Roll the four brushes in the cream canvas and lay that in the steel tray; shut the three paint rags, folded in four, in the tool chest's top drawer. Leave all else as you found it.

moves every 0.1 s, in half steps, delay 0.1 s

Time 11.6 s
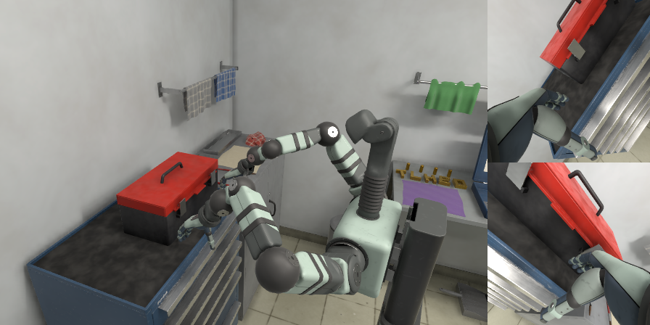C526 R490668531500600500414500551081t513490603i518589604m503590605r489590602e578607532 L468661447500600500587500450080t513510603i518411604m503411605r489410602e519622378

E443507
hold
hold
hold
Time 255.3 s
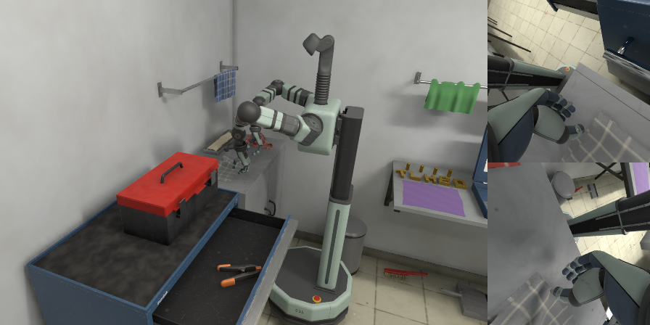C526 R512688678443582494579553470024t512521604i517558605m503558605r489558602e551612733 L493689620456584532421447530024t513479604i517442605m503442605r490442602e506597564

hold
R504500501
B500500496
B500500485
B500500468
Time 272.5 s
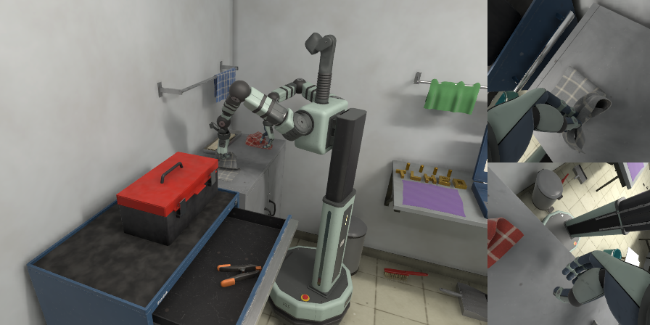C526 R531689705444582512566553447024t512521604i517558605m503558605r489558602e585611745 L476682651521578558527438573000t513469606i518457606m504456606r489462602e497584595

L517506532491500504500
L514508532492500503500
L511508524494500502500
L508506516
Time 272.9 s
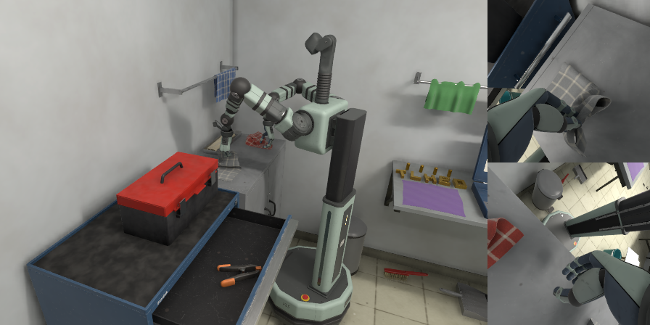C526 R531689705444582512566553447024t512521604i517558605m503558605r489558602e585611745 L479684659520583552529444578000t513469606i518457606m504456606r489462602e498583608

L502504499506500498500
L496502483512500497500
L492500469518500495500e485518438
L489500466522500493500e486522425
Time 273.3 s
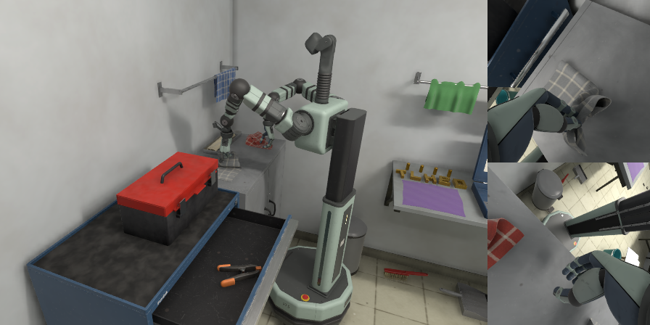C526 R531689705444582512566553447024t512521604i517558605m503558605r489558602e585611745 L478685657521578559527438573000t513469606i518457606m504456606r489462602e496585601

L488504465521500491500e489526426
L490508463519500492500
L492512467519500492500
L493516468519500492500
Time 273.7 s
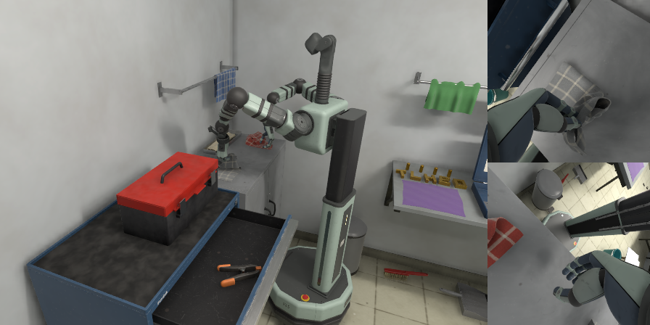C526 R531689705444582512566553447024t512521604i517558605m503558605r489558602e585612745 L476687649526567570523426563000t513469606i518457606m504456606r489462602e495591585

L492518469518500495500
L492518469518500495500
L492520469516500494500
L494522473514500496500
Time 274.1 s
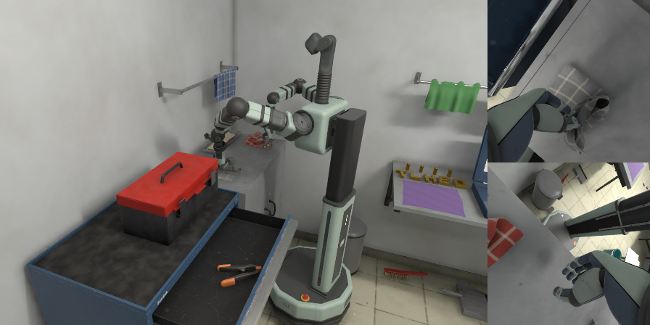C526 R531689705444582512566553447024t512521604i517558605m503558605r489558602e585612745 L474690644528557577520418553000t513469606i518457606m504456606r489462602e495597576

L495526474513500494500
L494526477511500495500
L495522482508500497500
L498514487506500498500
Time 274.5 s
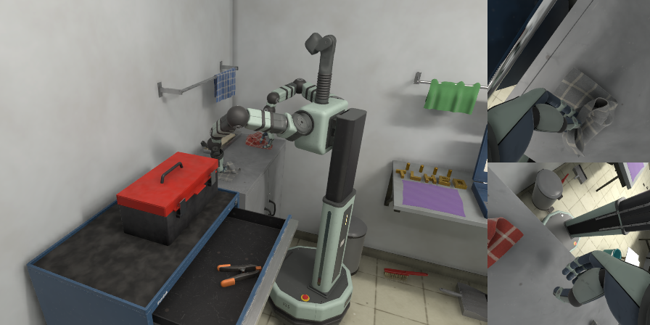C526 R531689705444582512566553447024t512521604i517558605m503558605r489558602e585612745 L472696639530549582517413546000t513469606i518457606m504456606r489462602e495604569

L503506493
hold
hold
L503498501
hold
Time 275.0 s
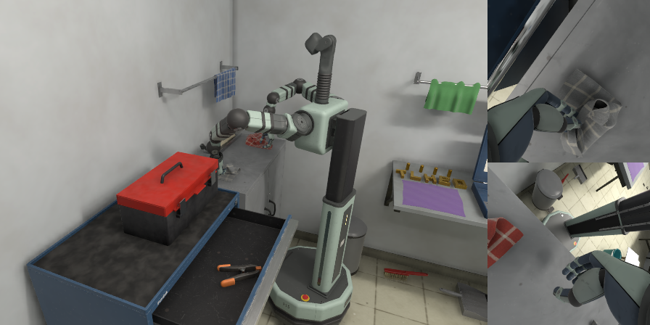C526 R531689705444582512566553447024t512521604i517558605m503558605r489558602e585612745 L472697637531547583517412544000t513469606i518457606m504456606r489462602e496606567

hold
L504496502
hold
hold
hold
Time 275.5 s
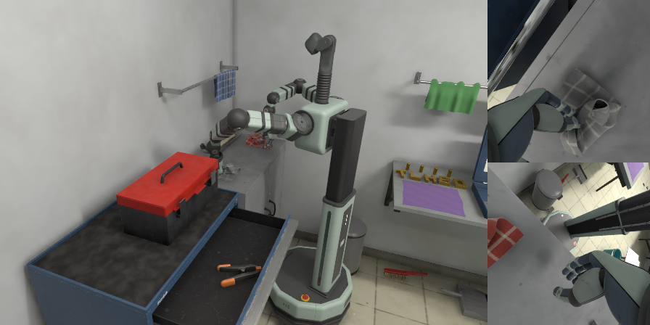C526 R531689705444582512566553447024t512521604i517558605m503558605r489558602e585612745 L472697638531547583517412544000t513469606i518457606m504456606r489462602e495606567

Lt502475490i498512495m500507496r500498500
L502500499t501489495i499501499m500498498r499491501
Lt500505498i500489500m500489499r498483501
L502502496t500511499i500485500m500486500r499483500
Lt500514499i500484499m500487500r501488500
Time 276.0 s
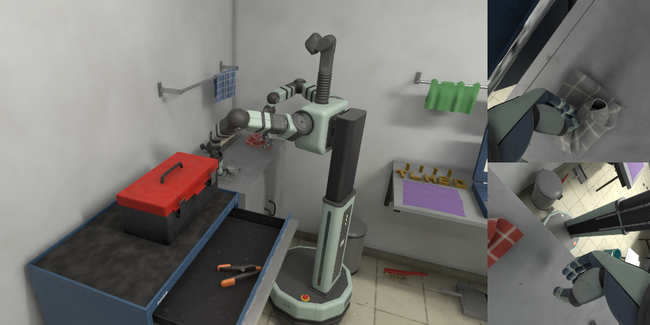C526 R531689705444582512566553447024t512521604i517558605m503558605r489558602e585612745 L472697638531547583517412544005t512469604i518452606m504450605r488450603e495606567

L502500496t500509500i500492499m500493500r502494499
L501500497t500503500m500498500
Li500501500
L503500498
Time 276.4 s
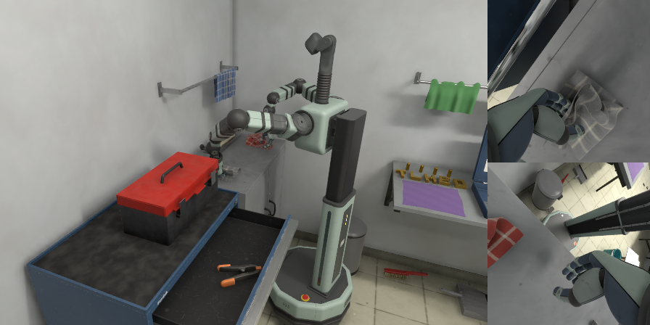C526 R531689705444582512566553447024t512521604i517558605m503558605r489558602e585612745 L471698637531547583517412544027t512480605i518441605m504441605r490441602e495606567

L502500496
hold
hold
L503498501
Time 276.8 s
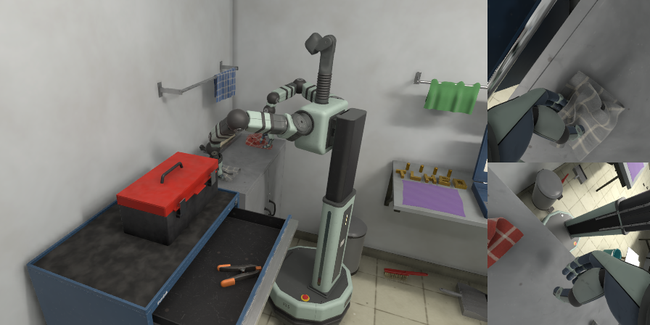C526 R531689705444582512566553447024t512521604i517558605m503558605r489558602e585612745 L471698636531547583517412544026t512480605i518442605m504441605r490441602e495606567

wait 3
L501498494
L501498490
L497498485
L495498482
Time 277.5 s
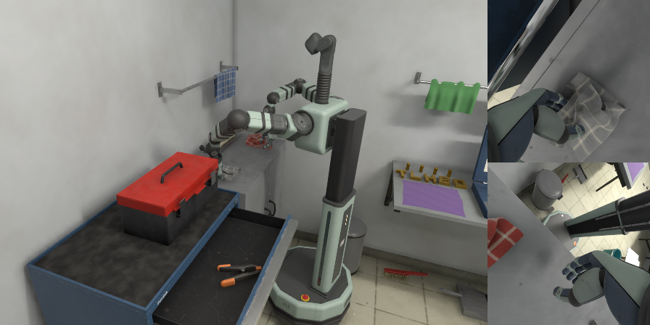C526 R531689705444582512566553447024t512521604i517558605m503558605r489558602e585612745 L471698635531547583517412544026t512480605i518442605m504441605r490441602e496607566

L494498480
L496500479
L496500479
L496498479
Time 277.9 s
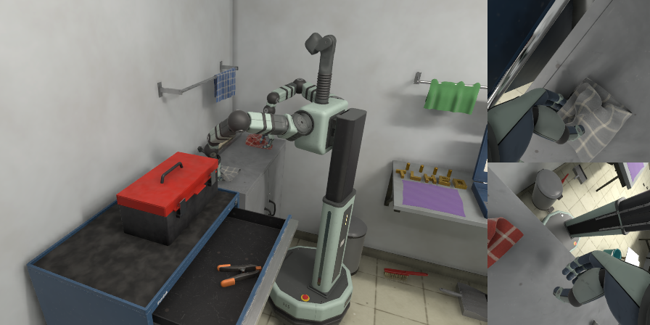C526 R531689705444582512566553447024t512521604i517558605m503558605r489558602e585612745 L469698631531547583517412544026t512480605i518442605m504441605r490441602e497607564

L494496477498500501500
L494496477497500502500
L494496477492500503500
L494492477491500504500
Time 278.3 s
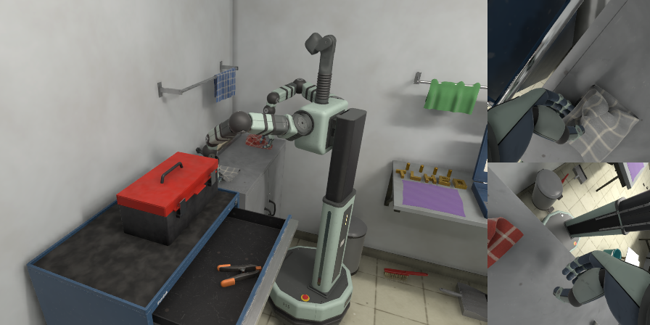C526 R531689705444582512566553447024t512521604i517558605m503558605r489558602e585612745 L467698626530549582517413546026t512480605i518442605m504441605r490441602e498607562

L494492477489500505500
L494492480484500506500
L497488485483500507500
L501484490479500509500
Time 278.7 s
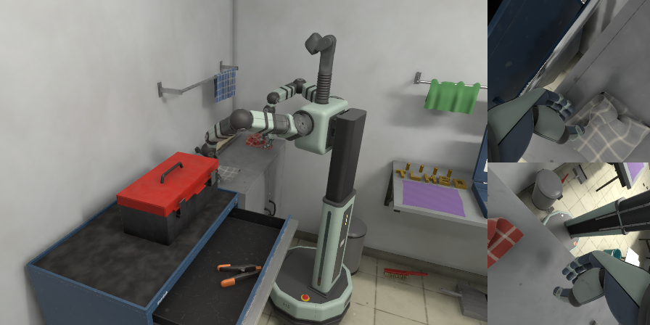C526 R531689705444582512566553447024t512521604i517558605m503558605r489558602e585612745 L466697621529556577520417553026t512480605i518442605m504441605r490441602e499604563

L501482494478500510500
L501480497475500509500
L503480498473500511500
L504482499473500511500
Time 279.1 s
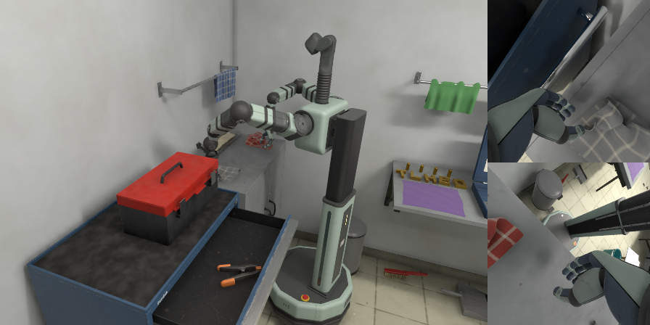C526 R531689705444582512566553447024t512521604i517558605m503558605r489558602e585612745 L465694619524572565525430567026t512480605i518442605m504441605r490441602e498595571

L503484501478500507500
L503488501484500506500
hold
hold
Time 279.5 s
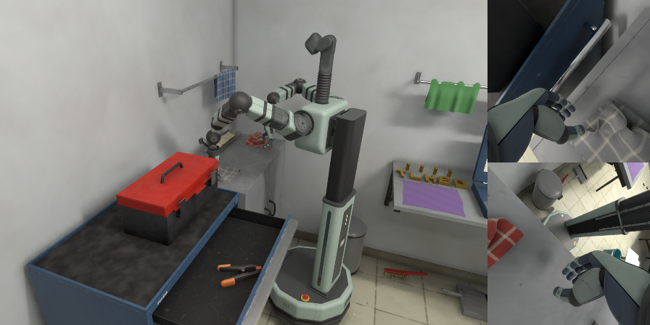C526 R531689705444582512566553447024t512521604i517558605m503558605r489558602e585612745 L465692619520581555528442576026t512480605i518442605m504441605r490441602e497591577

hold
L502498499498500501500
L503496501t500501500i500499500m500499500r500499500
L507494510494500502500
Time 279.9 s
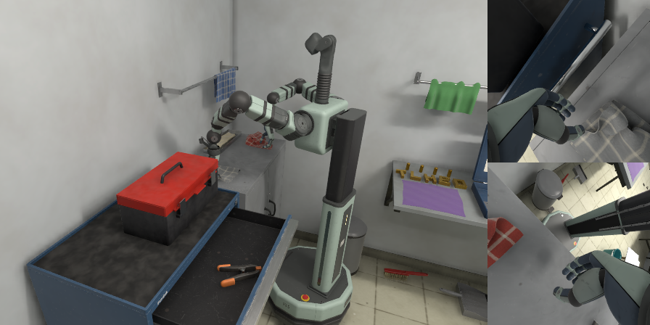C526 R531688705444582512566553447024t512521604i517558605m503558605r489558602e585612745 L465692619520582554529443577026t512480605i518442605m504441605r490441602e497590577

L512492521489500505500
L515490533481500508500
L519488543477500508500
L519488547475500509500
